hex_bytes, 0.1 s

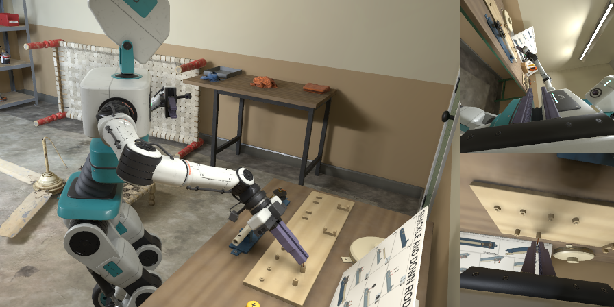R 231 645 869, 67 64 -36, 47 0 88, 7. L -194 462 1507, 22 0 -97, -1 -100 0, 24. Base. Camera 701, 2 38 92, 100 -6 0

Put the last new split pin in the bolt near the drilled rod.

7B28017BE800800800FF0800800800800800800D0C800800800
